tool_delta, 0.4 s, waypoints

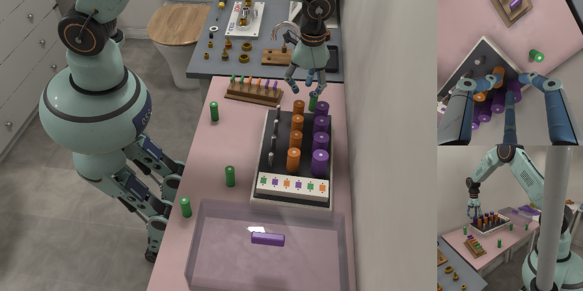R 195 672 816, 0 100 1, 100 0 8, 35, tips 0 -25 147, 22 13 146, -22 13 146. Base. Camera 814, -5 74 67, 100 7 0

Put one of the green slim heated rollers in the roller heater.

R563548547500499500499t500500500i499500500m500500500 B500500500
